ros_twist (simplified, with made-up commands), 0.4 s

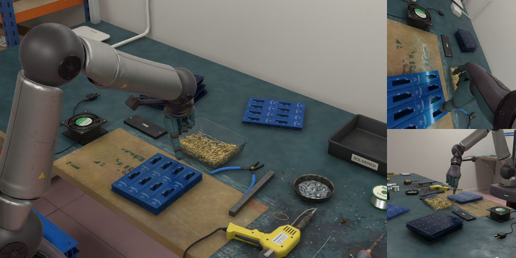R 541 46 78, 3 -9 -100, 64 77 -5, 61, tips 15 -5 124, 15 98 125, 7 44 74, -10 41 66, -21 40 59. Base. Camera -263 -746 821, 63 57 -53, 67 -74 -1

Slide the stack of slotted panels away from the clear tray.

twist: {linear: {x: 0.024, y: -0.021, z: -0.010}, angular: {x: 0.11, y: 0.13, z: 0.67}}
gripper: {position: 0.061}
thumb: {thumb_x: 0.000, thumb_y: 0.000, thumb_z: 0.000}
index: {index_x: 0.000, index_y: 0.000, index_z: 0.000}
middle: {middle_x: 0.000, middle_y: 0.000, middle_z: 0.000}
ring: {ring_x: 0.000, ring_y: 0.000, ring_z: 0.000}
little: {little_x: 0.000, little_y: 0.000, little_z: 0.000}
cmd_vel: {linear: {x: 0.000, y: 0.000}, angular: {z: 0.000}}
